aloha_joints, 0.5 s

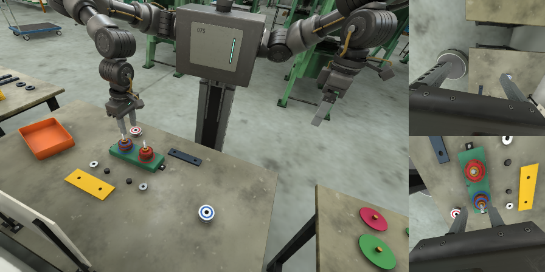R joints 111 26 -117 107 -67 13 -94, 508 -202 144, 0 1 -100, 99 -12 0, 43. L joints 152 45 -138 113 -76 37 -142, 440 390 338, 0 0 -100, 96 -28 0, 110. Torso joints 712. Base. Camera 984 183 612, -74 -15 -65, -28 95 10
[2.645, 0.785, -2.415, 1.972, -1.332, 0.639, -2.472, 1.00, 1.933, 0.458, -2.048, 1.876, -1.171, 0.223, -1.641, 0.39, 0.712, 0.000, 0.000, 0.000]

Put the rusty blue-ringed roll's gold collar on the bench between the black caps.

[2.646, 0.784, -2.414, 1.973, -1.332, 0.639, -2.470, 1.00, 1.820, 0.502, -2.071, 1.825, -1.151, 0.120, -1.732, 0.39, 0.712, 0.000, 0.000, 0.000]
